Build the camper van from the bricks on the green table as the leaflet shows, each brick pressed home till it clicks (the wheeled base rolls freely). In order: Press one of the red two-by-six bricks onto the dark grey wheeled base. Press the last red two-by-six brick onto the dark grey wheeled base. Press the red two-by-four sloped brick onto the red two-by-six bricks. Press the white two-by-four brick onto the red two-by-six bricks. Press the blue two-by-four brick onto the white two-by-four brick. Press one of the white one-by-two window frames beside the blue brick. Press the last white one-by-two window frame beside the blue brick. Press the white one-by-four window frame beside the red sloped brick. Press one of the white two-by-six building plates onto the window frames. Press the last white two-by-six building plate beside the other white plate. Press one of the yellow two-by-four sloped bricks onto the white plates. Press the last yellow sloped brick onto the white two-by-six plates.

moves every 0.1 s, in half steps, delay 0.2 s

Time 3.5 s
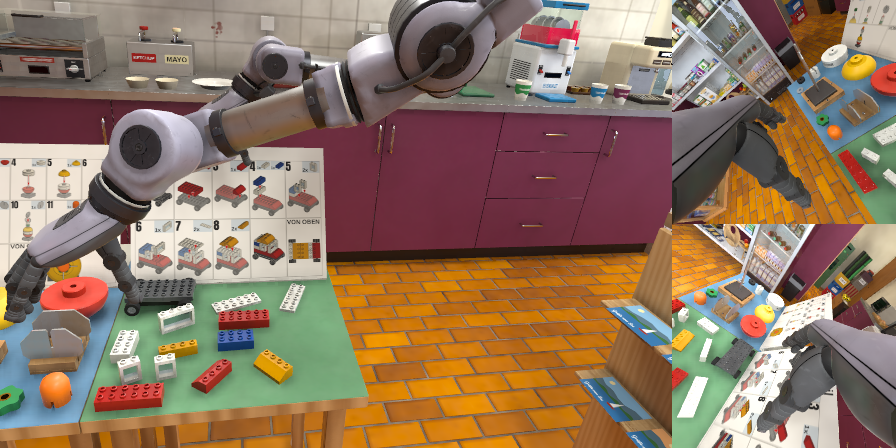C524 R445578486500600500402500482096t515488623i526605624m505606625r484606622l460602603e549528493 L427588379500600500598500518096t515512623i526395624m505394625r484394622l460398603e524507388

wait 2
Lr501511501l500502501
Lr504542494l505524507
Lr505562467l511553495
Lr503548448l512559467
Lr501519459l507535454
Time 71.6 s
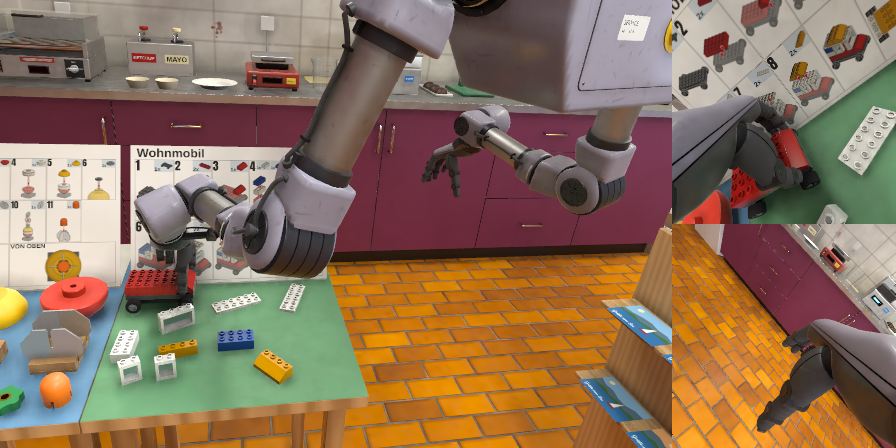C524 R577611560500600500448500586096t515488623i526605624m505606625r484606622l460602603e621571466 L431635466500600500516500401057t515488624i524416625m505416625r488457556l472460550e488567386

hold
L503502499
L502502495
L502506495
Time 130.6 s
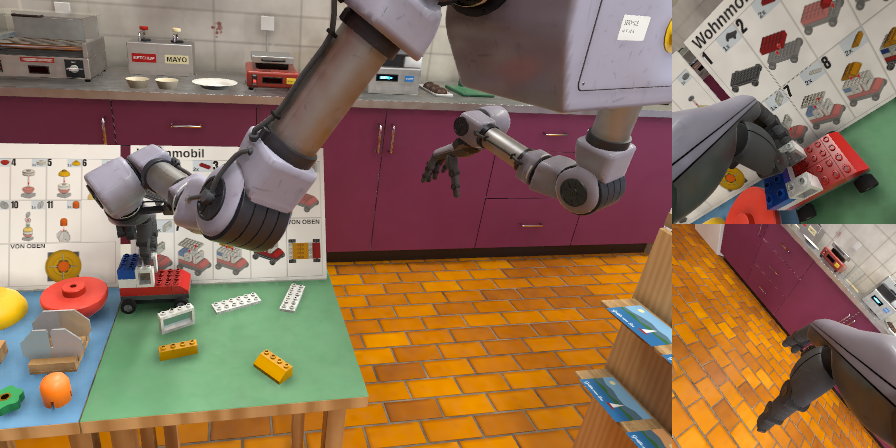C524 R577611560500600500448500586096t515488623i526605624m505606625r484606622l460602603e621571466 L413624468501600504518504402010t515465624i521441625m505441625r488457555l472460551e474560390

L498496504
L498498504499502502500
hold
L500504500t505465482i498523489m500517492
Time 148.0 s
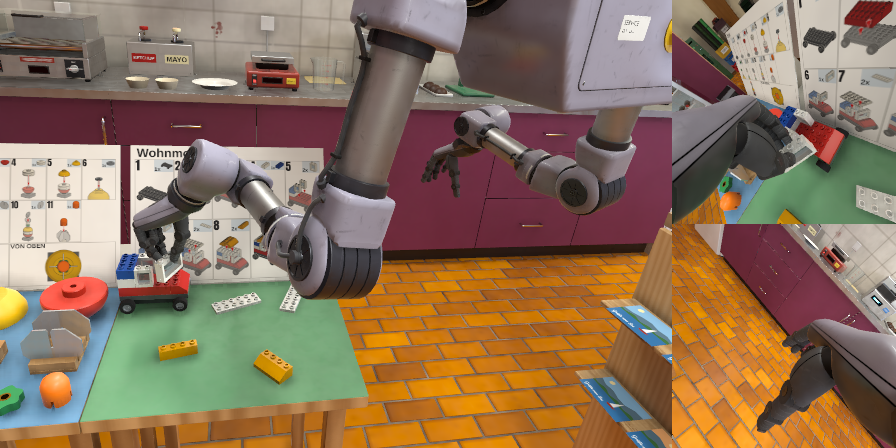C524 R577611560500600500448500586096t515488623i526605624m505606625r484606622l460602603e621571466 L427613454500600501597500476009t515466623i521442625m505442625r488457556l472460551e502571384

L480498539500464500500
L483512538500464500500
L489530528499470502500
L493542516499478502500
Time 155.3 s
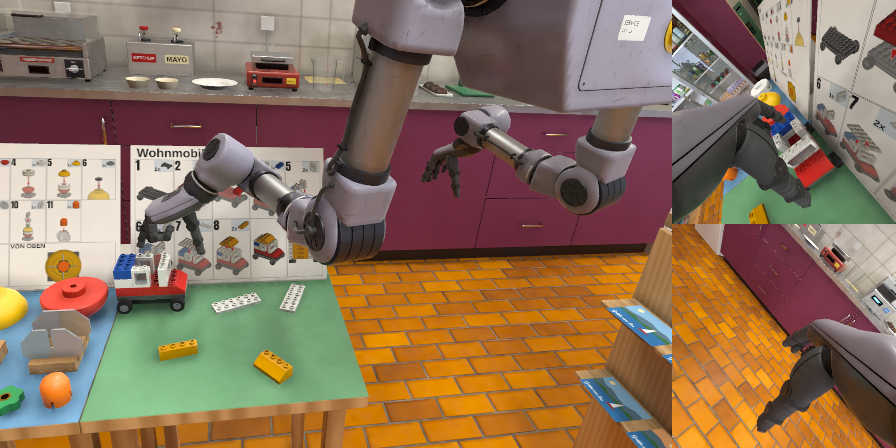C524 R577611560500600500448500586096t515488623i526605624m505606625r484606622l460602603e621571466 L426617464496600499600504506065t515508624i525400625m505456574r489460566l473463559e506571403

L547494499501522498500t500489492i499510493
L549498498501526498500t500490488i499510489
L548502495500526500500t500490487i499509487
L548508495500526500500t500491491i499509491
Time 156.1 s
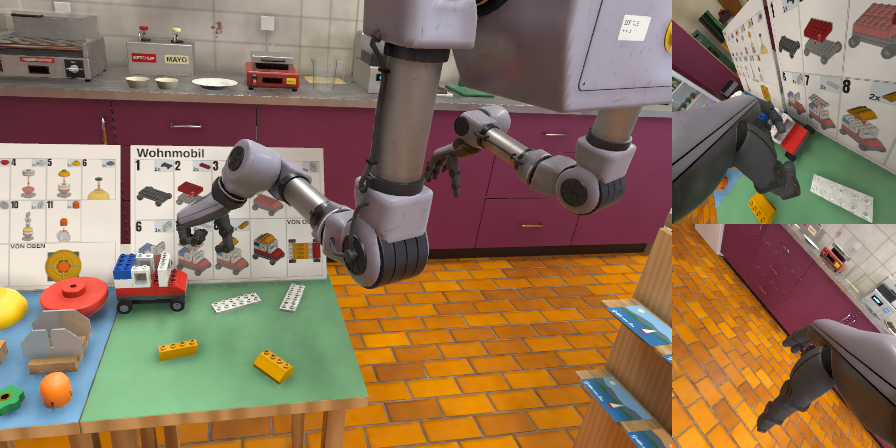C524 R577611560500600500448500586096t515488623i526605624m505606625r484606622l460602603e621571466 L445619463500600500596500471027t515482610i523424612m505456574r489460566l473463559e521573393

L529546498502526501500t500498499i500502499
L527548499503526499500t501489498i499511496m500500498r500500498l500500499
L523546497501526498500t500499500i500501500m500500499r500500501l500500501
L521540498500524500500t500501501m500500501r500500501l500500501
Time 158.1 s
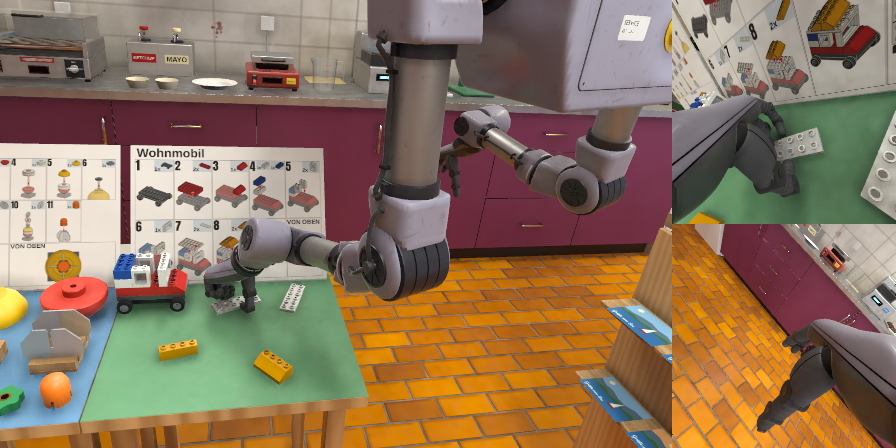C524 R577611560500600500448500586096t515488623i526605624m505606625r484606622l460602603e621571466 L457648462500600500576500435023t516480609i523427610m505457574r489460566l473463560e524573388

hold
Li500499500
hold
L501494498i500498501
L501486498t500498500i500501501
L500488500t500494500i500505500
hold
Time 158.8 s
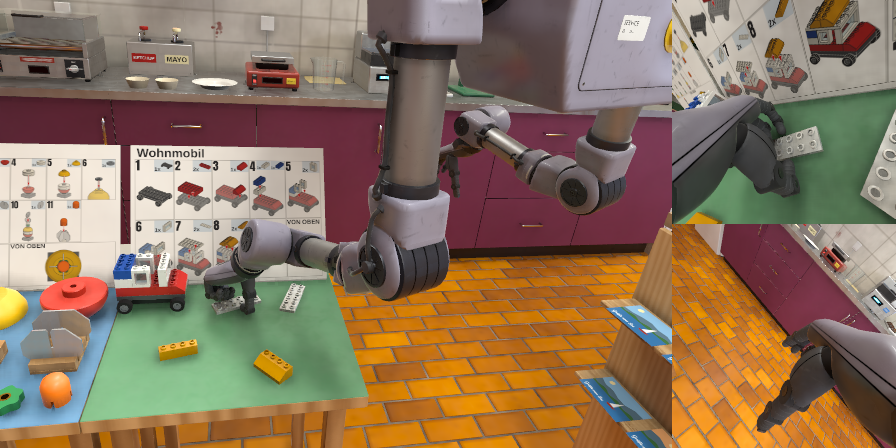C524 R577611560500600500448500586096t515488623i526605624m505606625r484606622l460602603e621571466 L457647462500600500576500435022t516479608i523428610m505457574r489460566l473463560e524573388

Li500505500
Lt500499500i500505500
L500498500i500505500
Lt500499500i500505500
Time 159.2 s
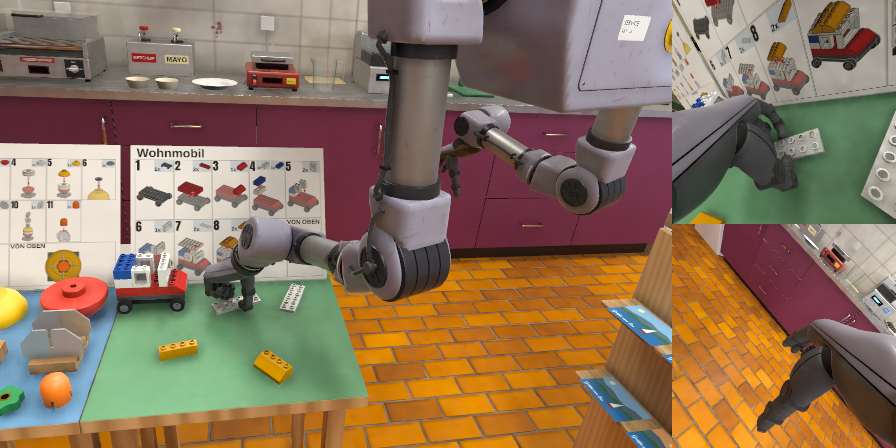C524 R577611560500600500448500586096t515488623i526605624m505606625r484606622l460602603e621571466 L457647462500600500576500435014t516474608i523434610m505457574r489460566l473463560e524573388

L500500500t500497500i500505500
Lt500496500i500505500
Lt500496500i500505500
Lt500501500i500501500
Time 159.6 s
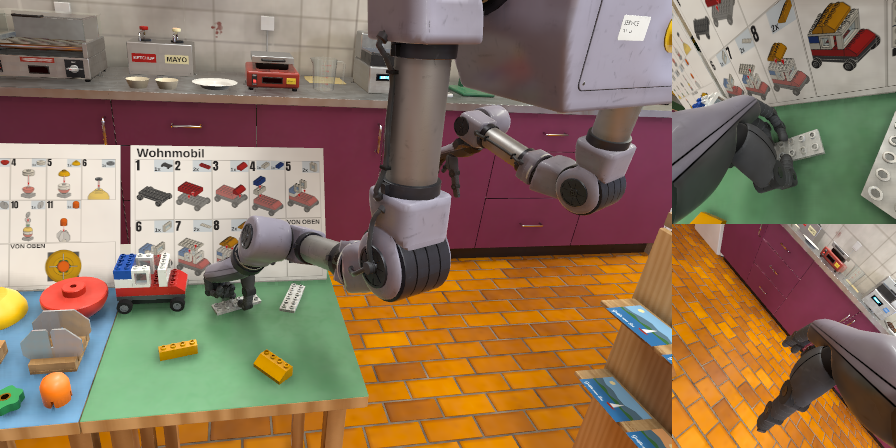C524 R577611560500600500448500586096t515488623i526605624m505606625r484606622l460602603e621571466 L457646462500600500576500435009t516472609i522440610m505457574r489460566l473463560e524573388

Lt500497498i500504498m500500499r500500499l500500499
Lt501494497i500506496m500500497r500500497l500500497
Lt501496498i500503498m500500497
Lm500500497r500500497l500500497
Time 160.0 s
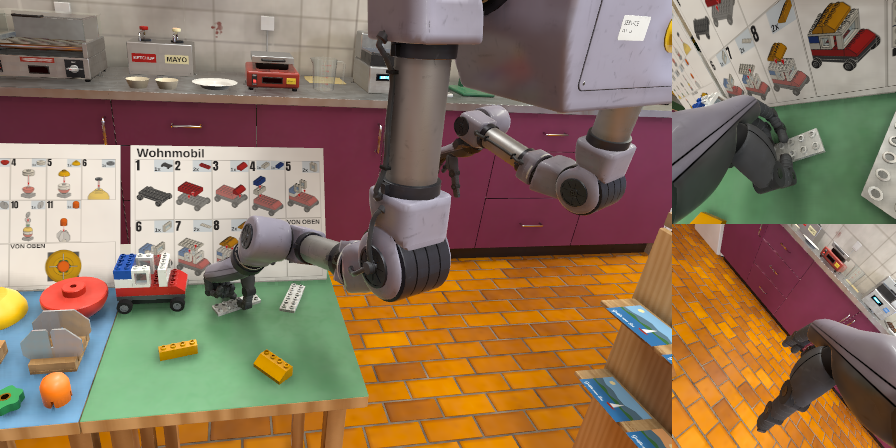C524 R577611560500600500448500586096t515488623i526605624m505606625r484606622l460602603e621571466 L457646462500600500576500436008t515472608i522442610m505457573r489460565l473462559e524573388

Lm500500497r500500497
Lm500500497r500500497l500500498
hold
Lt501497499m500500497r500499498l500499498
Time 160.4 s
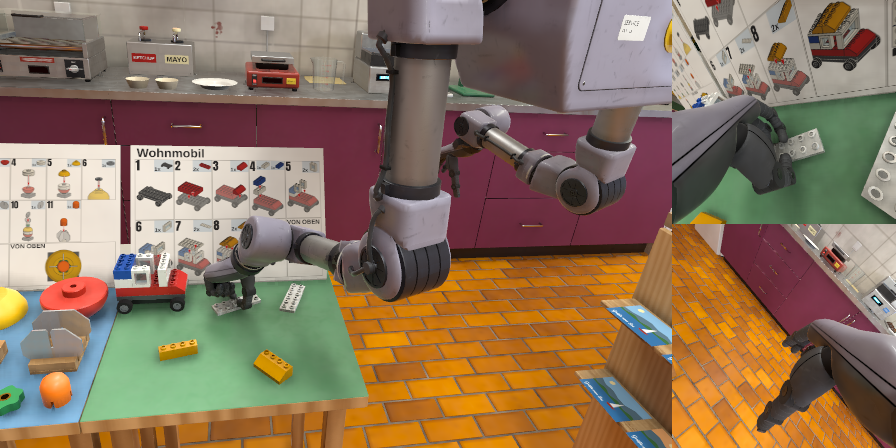C524 R577611560500600500448500586096t515488623i526605624m505606625r484606622l460602603e621571466 L457646462500600500576500435008t515472608i522441610m505457568r489460561l473462555e524573388

hold
hold
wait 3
L498482499500502500500
L496464500500504500500
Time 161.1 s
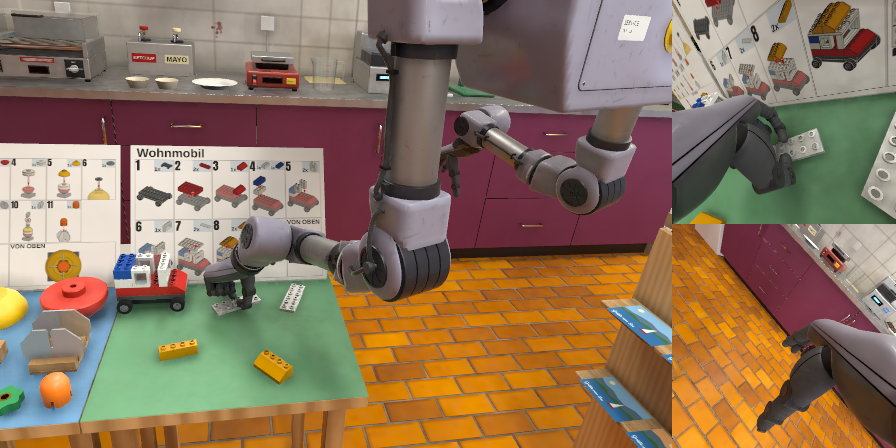C524 R577611560500600500448500586096t515488623i526605624m505606625r484606622l460602603e621571466 L457646462500600500576500435008t515472608i522441610m505457566r488459559l473462554e524573388

L486448502500508500500
L472438503500510500500
L456426504501514498500
L447424507501516498500
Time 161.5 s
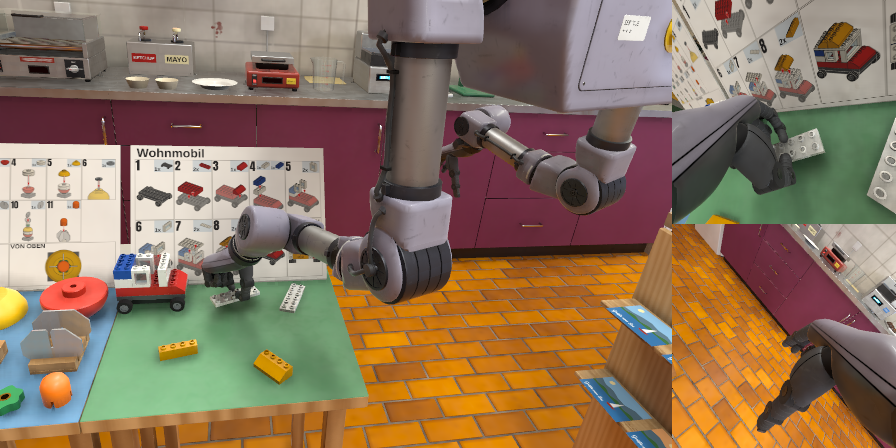C524 R577611560500600500448500586096t515488623i526605624m505606625r484606622l460602603e621571466 L455638462500600500574500432008t515472608i522441610m505457566r488459559l473462553e522572385

L435424508500516500500t501496499i499504498m500499499r500499499l500499499
L428430509500518500500
L419448509500518500500
L413468509500516500500
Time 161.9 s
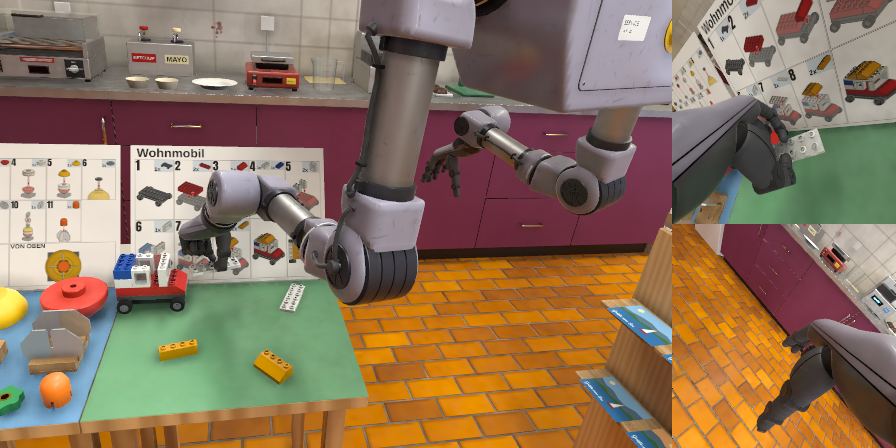C524 R577611560500600500448500586096t515488623i526605624m505606625r484606622l460602603e621571466 L440620464500600500564500423008t515472608i522441610m505456565r488458558l472461553e506571382

L410490510500514500500
L408504509500516500500t502495498i500505497m500500499r500500499l500500499
L420510508500514500500t502494498i500506497r500500498l500499499
L436514506500510500500t502493497m500500498l500499499
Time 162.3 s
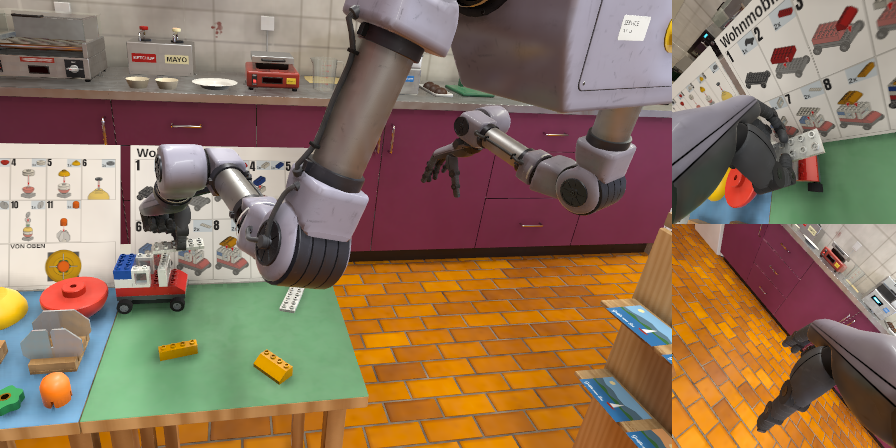C524 R577611560500600500448500586096t515488623i526605624m505606625r484606622l460602603e621571466 L423616466500600500555500417008t515472608i522441610m505456565r488458558l472461553e486566384

L461520504500508500500t502492497i500507496r500499499
L482524501t502491497i499508496
L496518500
Lt502493497i499507496m500499500l500500499
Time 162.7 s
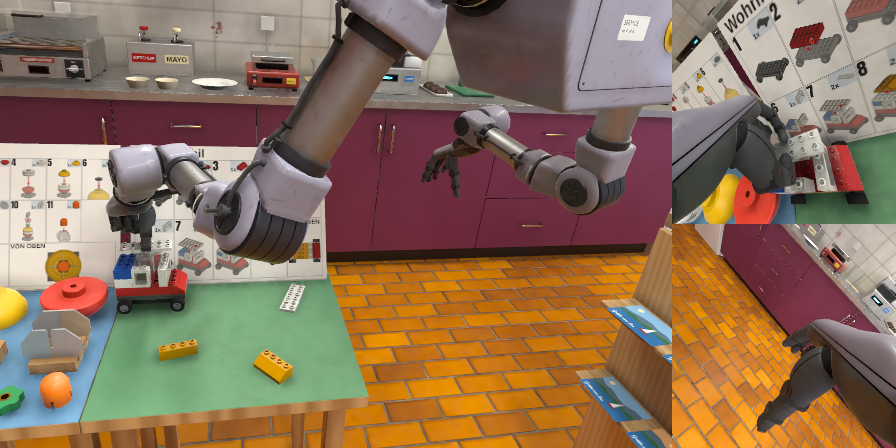C524 R577611560500600500448500586096t515488623i526605624m505606625r484606622l460602603e621571466 L411620467501600500548499412008t515472608i522442610m505456563r488457556l472460551e479563389

Lt502491497i499509496
hold
Lt502494498i499506497
L500500500500502500500
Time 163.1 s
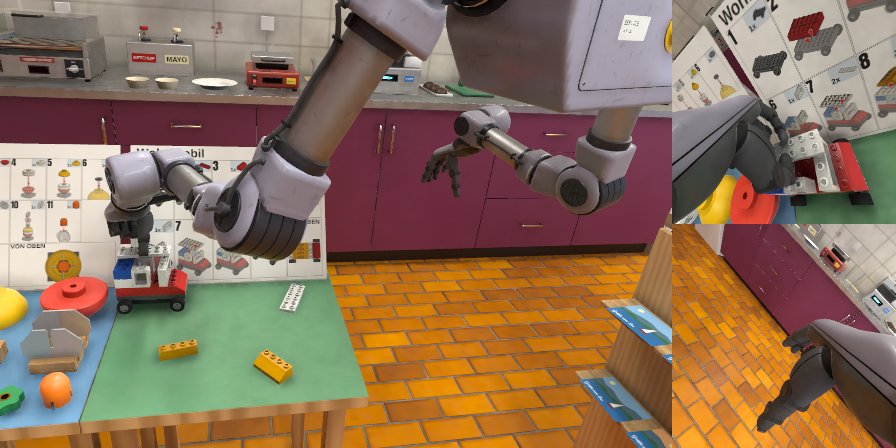C524 R577611560500600500448500586096t515488623i526605624m505606625r484606622l460602603e621571466 L411621467501600500548500413009t515472609i522442610m505455563r488457556l472460551e479563390

Ll500500501
Lm500501501
Li499505497r500501501
L498502499499504502500m500501502l500501501
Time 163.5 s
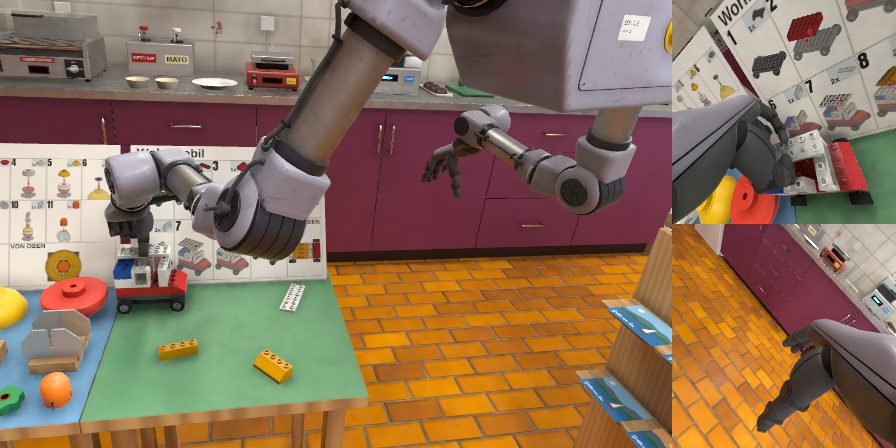C524 R577611560500600500448500586096t515488623i526605624m505606625r484606622l460602603e621571466 L411621467501600500548500412009t515472609i522442610m505455563r488457556l472460551e479563390

L496504500501508503500r500501501
L497506501
L500506500500504500500
L501506498
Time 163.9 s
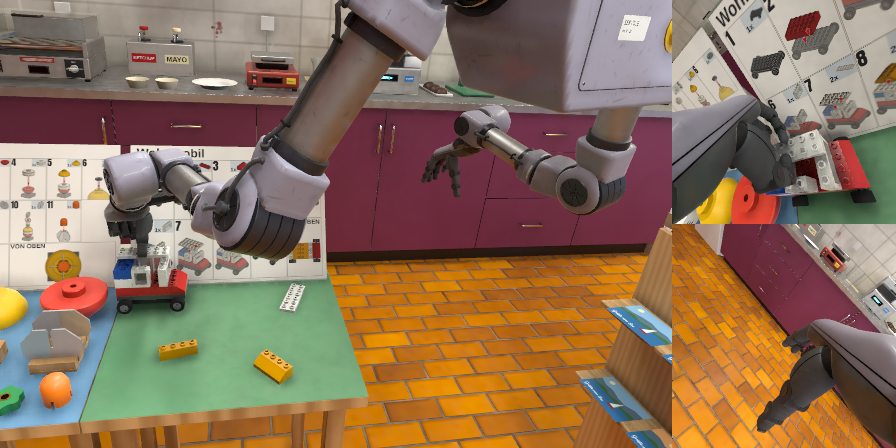C524 R577611560500600500448500586096t515488623i526605624m505606625r484606622l460602603e621571466 L410622467499600500545501411008t515472609i522442610m505456565r488458557l472461552e479563390

hold
L501502498
L501502498
hold
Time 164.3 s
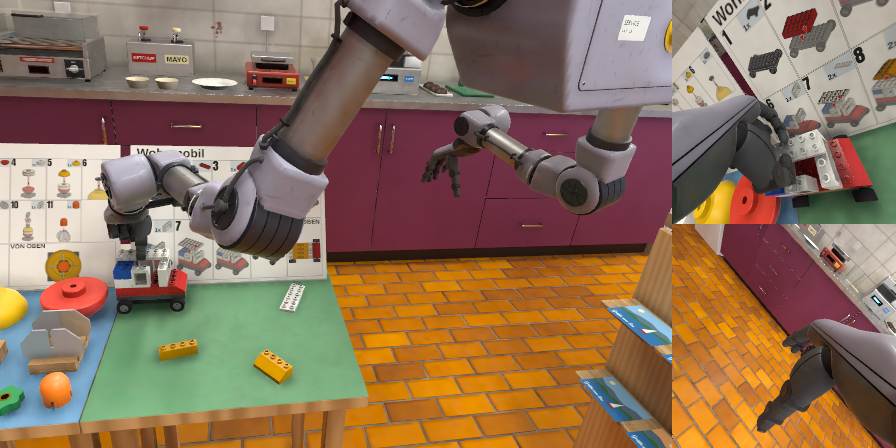C524 R577611560500600500448500586096t515488623i526605624m505606625r484606622l460602603e621571466 L410623467500600500543500410008t515472609i522442610m505456565r488458557l472461552e478563390

hold
L500500500
L500500504
hold
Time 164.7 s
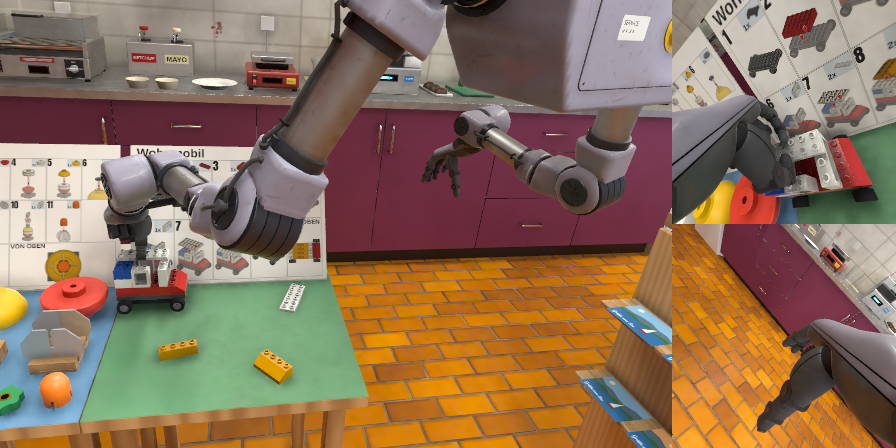C524 R577611560500600500448500586096t515488623i526605624m505606625r484606622l460602603e621571466 L410623467500600500543500410008t515472609i522442610m505456565r488458557l472461552e478563390

Lt503494498
L501502498
L502502496
L502504496
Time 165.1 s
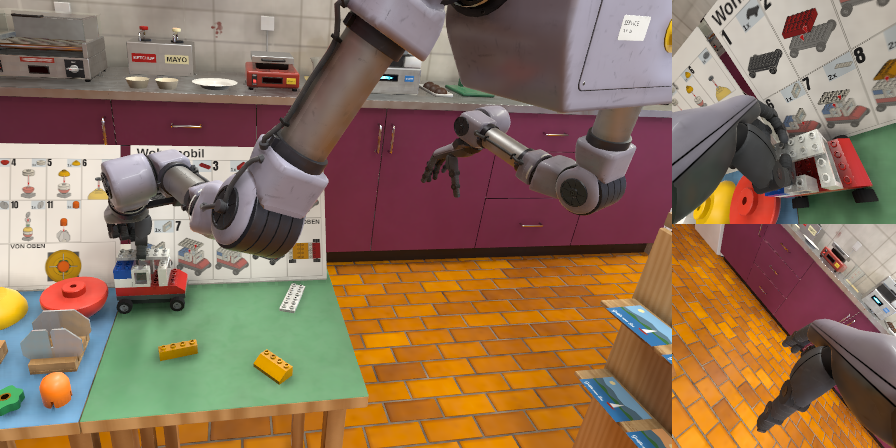C524 R577611560500600500448500586096t515488623i526605624m505606625r484606622l460602603e621571466 L410623467500600500543500410008t515472609i522442610m505456565r488458557l472461552e478563390

L501506498
hold
L503506499t503493498i499506497m500500499
Lt503492497i499507497m500499499r500499499l500499499
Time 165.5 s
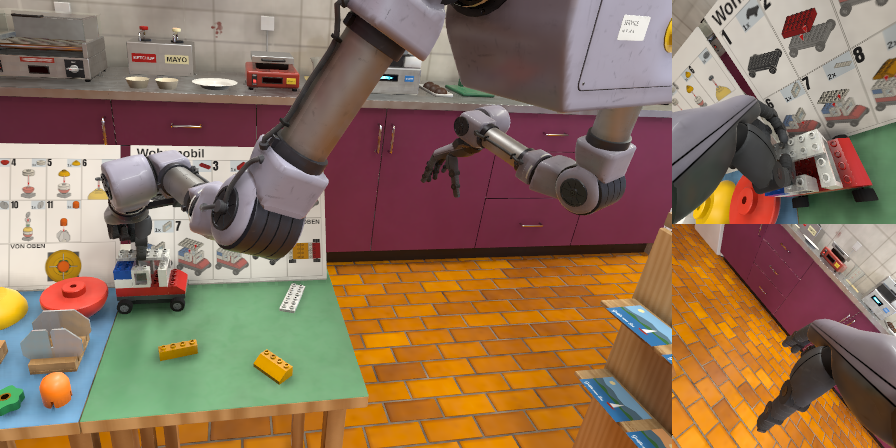C524 R577611560500600500448500586096t515488623i526605624m505606625r484606622l460602603e621571466 L410623467499600500543500410008t515472609i522442610m505456565r488458557l472461552e478563390

Lt503491497i499508496m500499498
Li499509496
Lt503489496i499509495
hold
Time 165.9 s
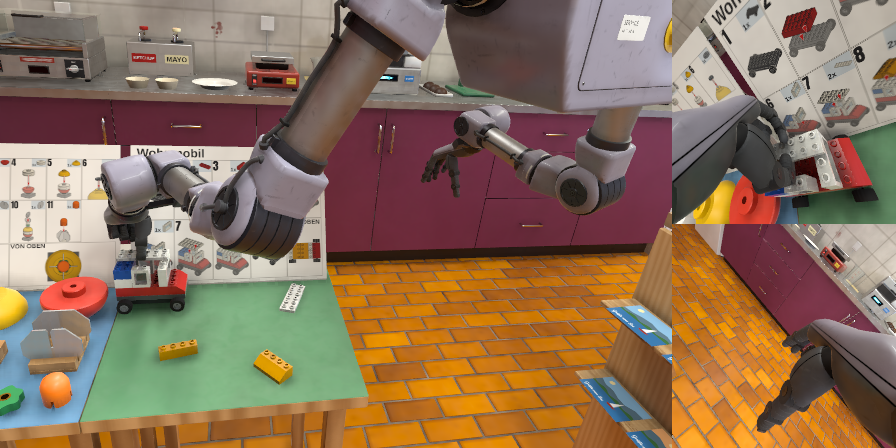C524 R577611560500600500448500586096t515488623i526605624m505606625r484606622l460602603e621571466 L410623467499600500544500410008t515472609i522442610m505455563r488457556l472460551e479563390

hold
L503510497498500499500r500500499
L504512495
L507516494499500497500
L508522493
L509526491
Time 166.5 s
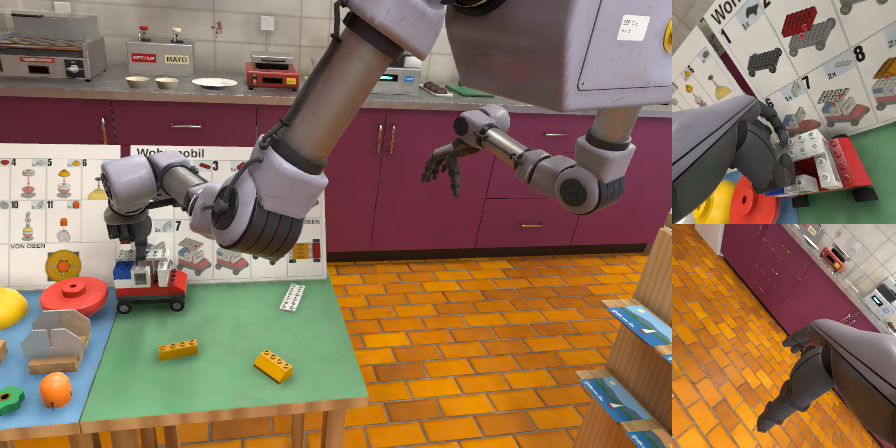C524 R577611560500600500448500586096t515488623i526605624m505606625r484606622l460602603e621571466 L410623467500600500544500410009t515472609i522442609m505455563r488457555l472460551e479563390

L511530490496500498500
L512534488t502489497
L515534487497500497500
L515534487
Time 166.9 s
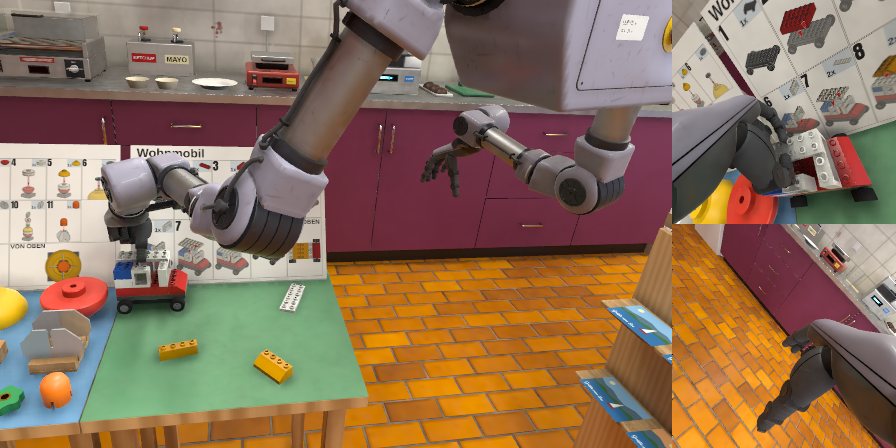C524 R577611560500600500448500586096t515488623i526605624m505606625r484606622l460602603e621571466 L410625467500600500544500410009t515472607i522441608m505455563r488457555l472460551e479563391

hold
hold
L510520492498500499500t501493499i499507499
L507510494t500498500i500502500
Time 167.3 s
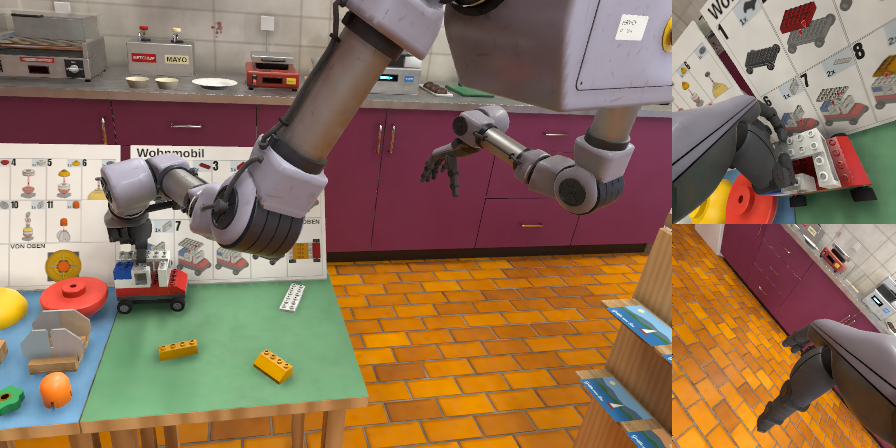C524 R576611560500600500448500586096t515488623i526605624m505606625r484606622l460602603e621571466 L410625467501600500544500410009t515471607i522441608m505455563r488457555l472460551e479563391

L502502496499500502500t500501500i500500499
L498496499i500500499
L497494501501502503500
hold
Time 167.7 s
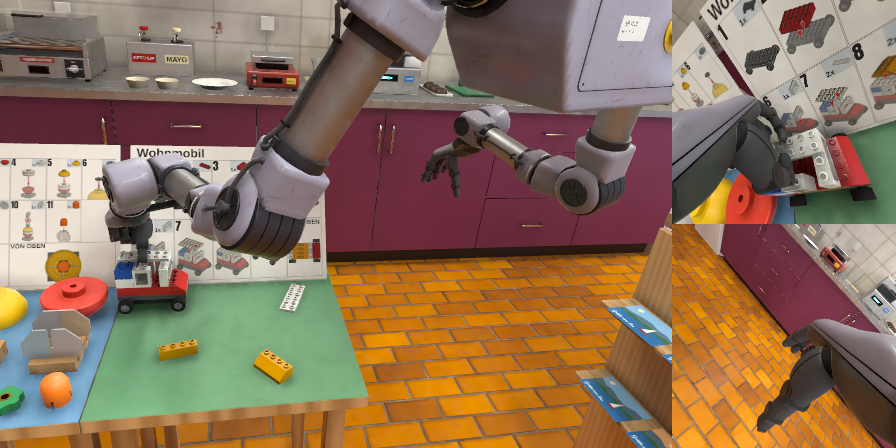C524 R577611560500600500448500586096t515488623i526605624m505606625r484606622l460602603e621572466 L411624466500600499544499410010t514472607i522440608m505455563r488457555l472460551e479563391

Lt500499500
L501498498t500498500i500497501m500501505r500502504l500502504
L503482499t501498501i500497502m500500506r500501505l500501504
L506464501500506500500i500497502m500500506r500500506l500501505
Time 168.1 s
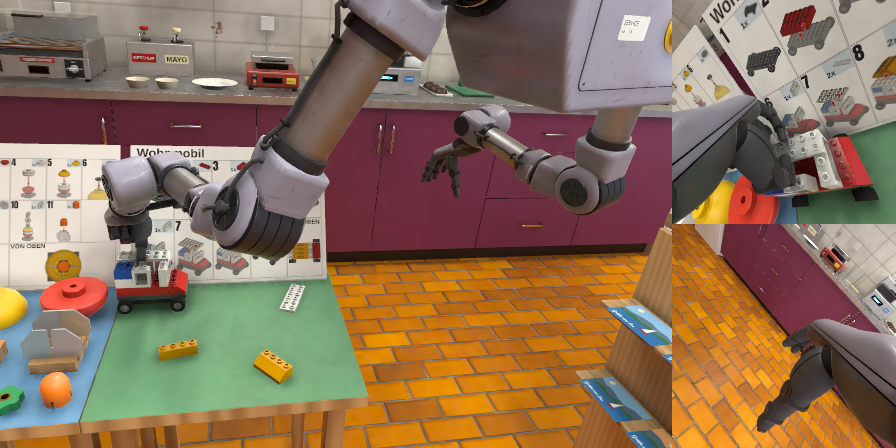C524 R577611560500600500448500586096t515488623i526605624m505606625r484606622l460602603e621571466 L410624467499600500543500410009t515471607i522440608m505455564r488458556l472460552e479563390

L521460503500520500500m500500506r500501506l500501504
L536464503500532500500t500501500i500498500m500501505l500501504
L551480503501538498500t500505500i500495500r500501503
L558494502499538497500t500508501i501492500
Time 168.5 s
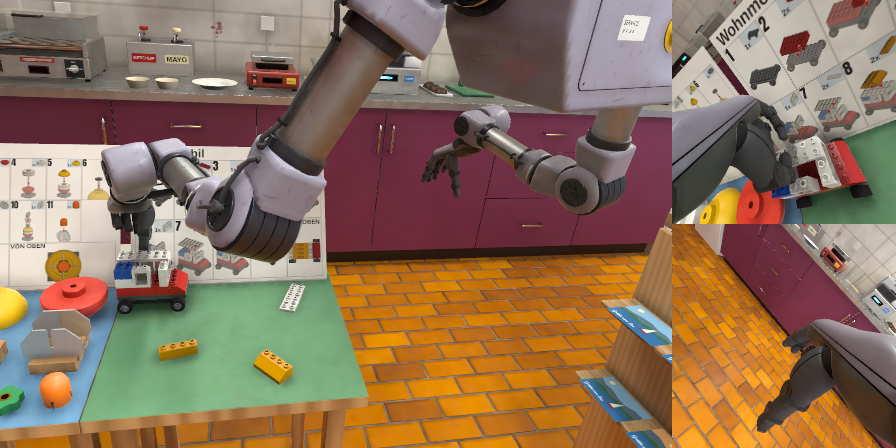C524 R577611560500600500448500586096t515488623i526605624m505606625r484606622l460602603e621571466 L415616467499600500531500405009t515470608i522437609m505456573r489459564l473462558e477562386

L559502505500540500500t500508500i501492500m500500501
L559506505501540498500t500505500r500500501
L557510504501540498500
L557512504501540498500t500501500
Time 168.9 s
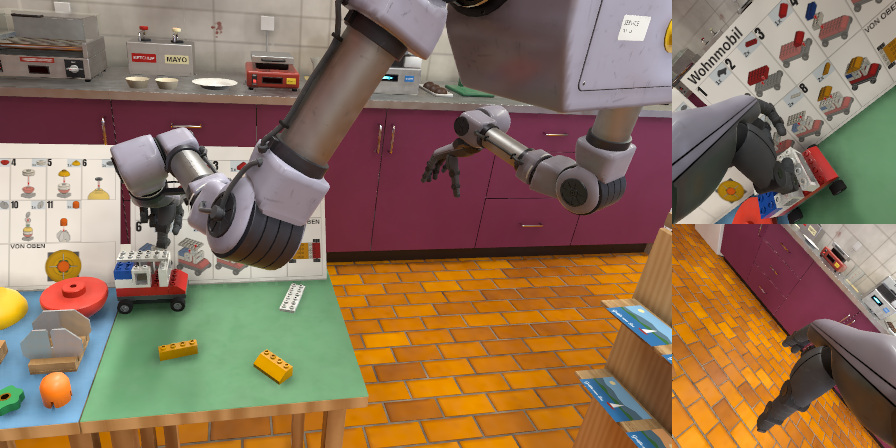C524 R577611560500600500448500586096t515488623i526605624m505606625r484606622l460602603e621571466 L427616468499600500502500400022t515479608i523428609m505456574r489460566l473462559e479562383

L557518504499538497500
L557520504498538499500
L555520505500538500500
L556520503500540500500
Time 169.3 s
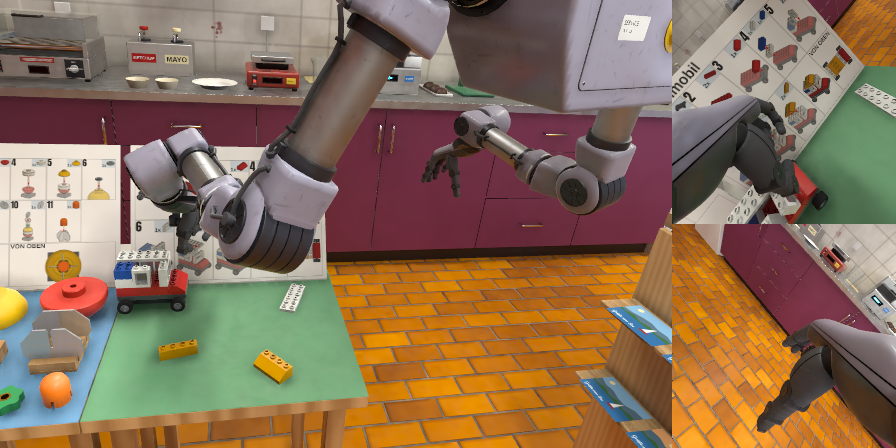C524 R577611560500600500448500586096t515488623i526605624m505606625r484606622l460602603e621571466 L440619469499600500473500404023t515480608i523427609m505456574r489460566l473462559e483564385

L556520503498538499500
L555520505499538497500
L557522506501540498500
L555520505500540500500
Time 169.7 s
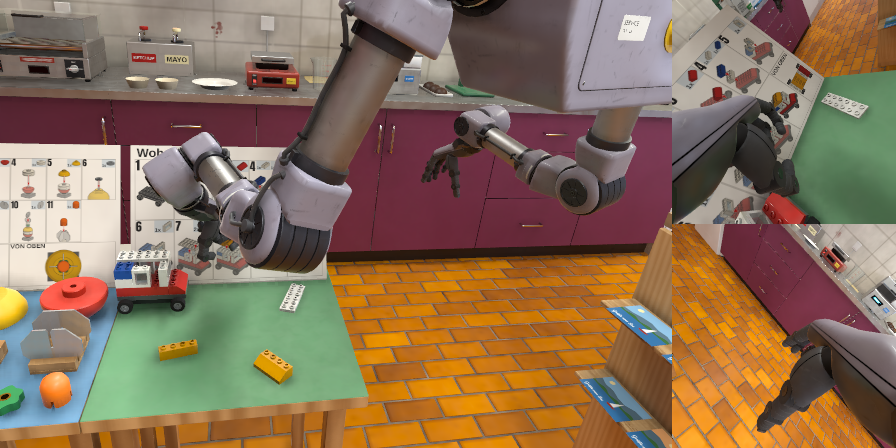C524 R577611560500600500448500586096t515488623i526605624m505606625r484606622l460602603e621571466 L452624470499600500446500416023t515480608i523427609m505456574r489460566l473462559e488567390

L556520503498538499500
L556522503498538499500
L556522503500538500500
L553522504500538500500
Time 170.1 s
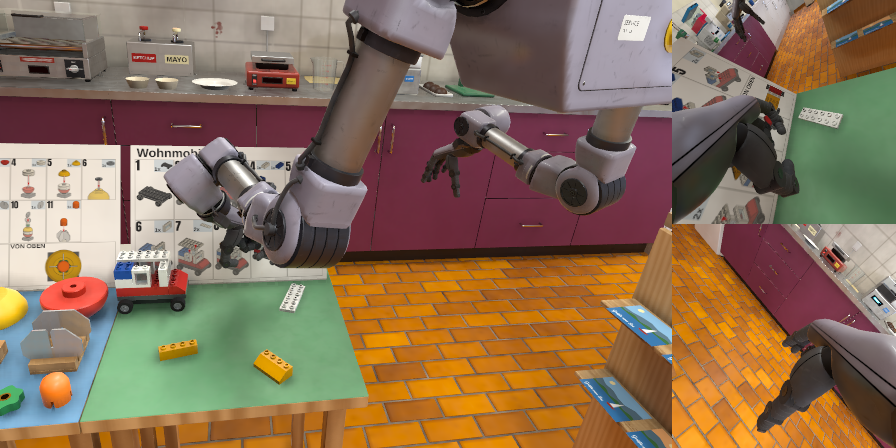C524 R577611560500600500448500586096t515488623i526605624m505606625r484606622l460602603e621571466 L464628470500600500424500435023t515480608i523427609m505456574r489460566l473462559e495569397

L553522504498538499500
L555524505498540499500
L553524504500538500500
L551526503500538500500
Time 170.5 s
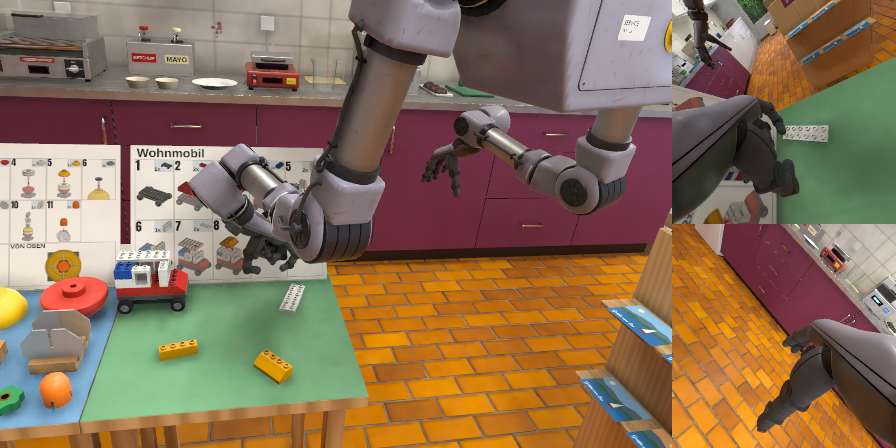C524 R577611560500600500448500586096t515488623i526605624m505606625r484606622l460602603e621571466 L476633471500600500408500460023t515480608i523427609m505456574r489460566l473462559e503571405

L540528503497532501500
L527524503497526501500
L513514501500516500500
hold
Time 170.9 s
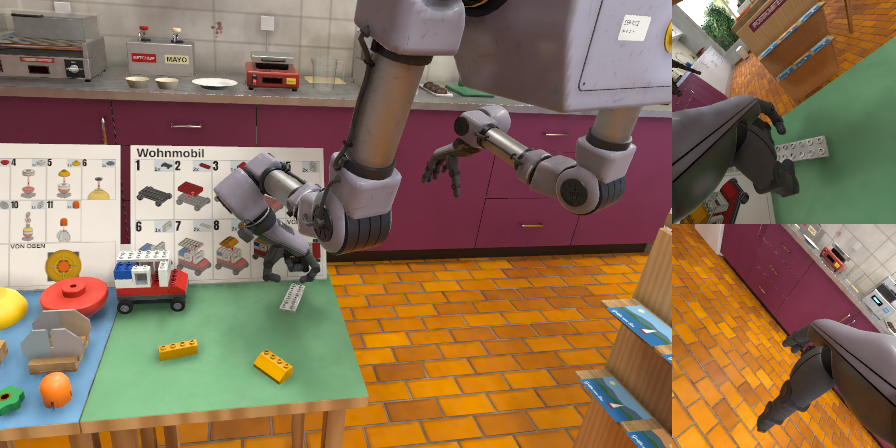C524 R577611560500600500448500586096t515488623i526605624m505606625r484606622l460602603e621571466 L485639472500600500401500484023t515480608i523427609m505456574r489460566l473462559e509570413

L499502497
hold
hold
hold
hold
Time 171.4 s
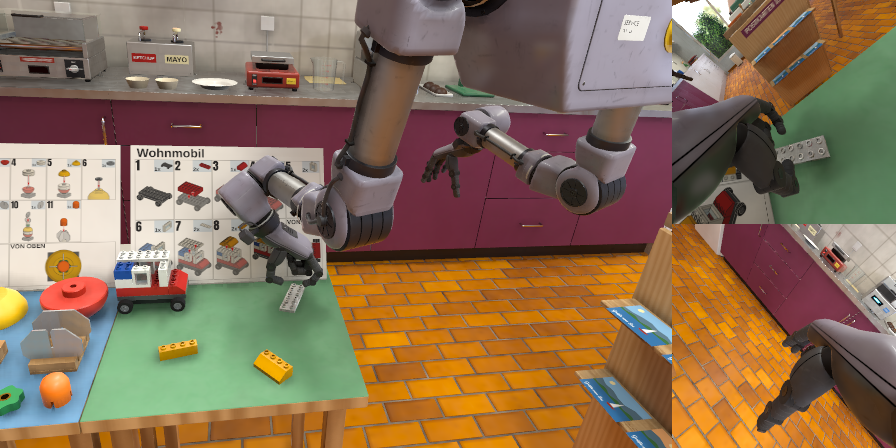C524 R577611560500600500448500586096t515488623i526605624m505606625r484606622l460602603e621571466 L486640472500600500401500486023t515480608i523427609m505456574r489460566l473462559e509570413

L500510500
L502524501500498500500
L502532501
L500534500
L500530500
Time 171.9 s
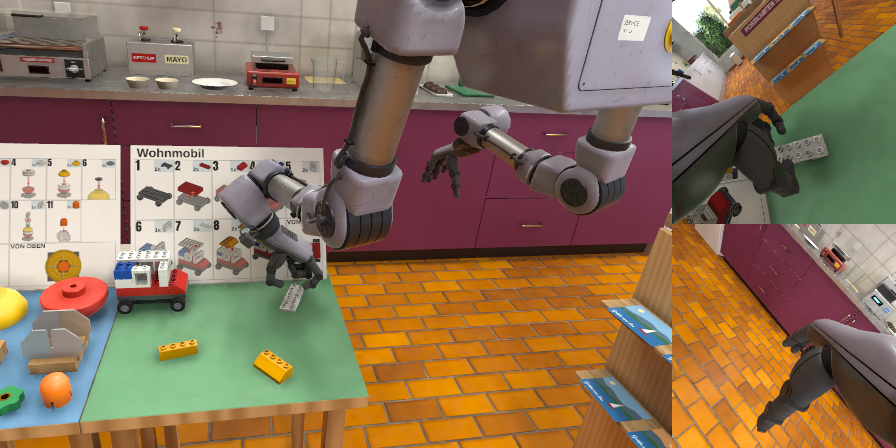C524 R577611560500600500448500586096t515488623i526605624m505606625r484606622l460602603e621571466 L486643472500600500401500485023t515480608i523427609m505456574r489460566l473462559e509570414

L500522500500500500500
L500510500
L500504500
hold
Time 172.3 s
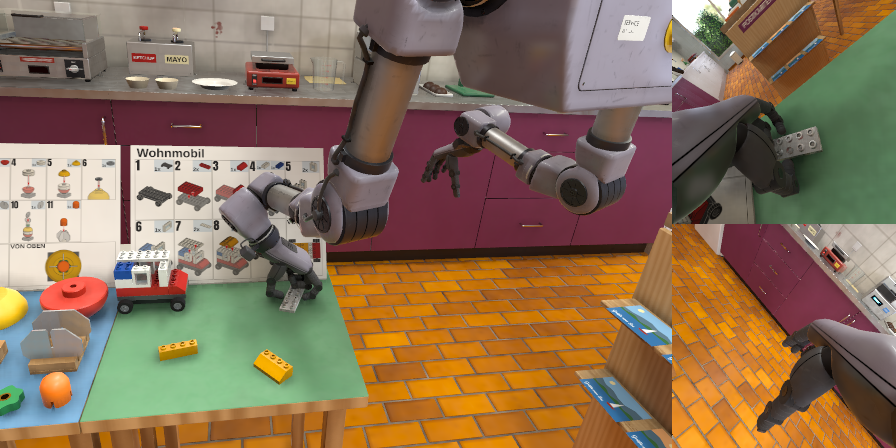C524 R577611560500600500448500586096t515488623i526605624m505606625r484606622l460602603e621571466 L486648472500600500401500485023t515480608i523427609m505456574r489460566l473462559e508569416

hold
L500494500i500499501
L500486500t500498501i500501501
L500488500t500494500i499505500
Lt500495500
Li499505500
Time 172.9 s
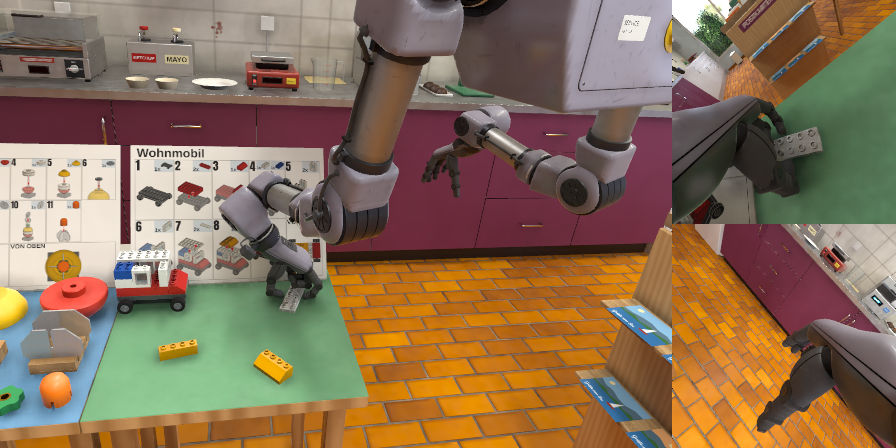C524 R577611560500600500448500586096t515488623i526605624m505606625r484606622l460602603e621571466 L486647472500600500401500485022t515479608i523428610m505456574r489460566l473462559e508569415

Li499505500
Li500505500
Lt500498500i500505500
Lt500497500i500505500
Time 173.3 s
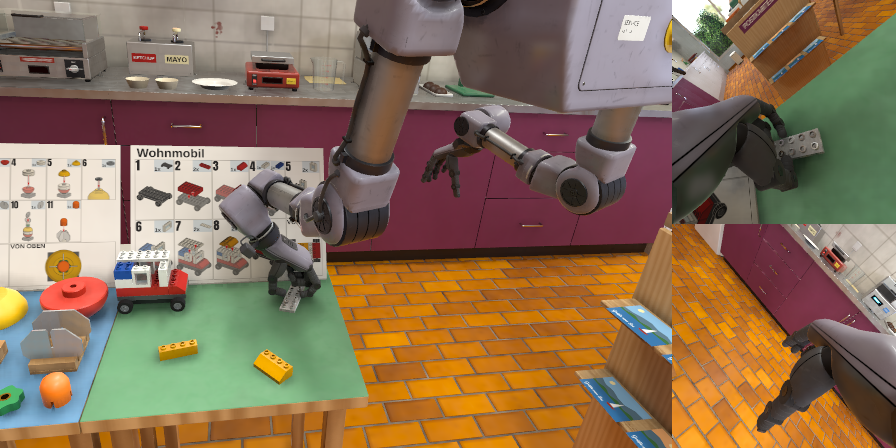C524 R577611560500600500448500586096t515488623i526605624m505606625r484606622l460602603e621571466 L486647472500600500401500485014t515474608i523435610m505456574r489460566l473462559e508569415

Lt500496500i500505500
Lt500496500i500505500
Lt500500499i500501500
Lt501497498i500503498m500500499r500500499l500500499
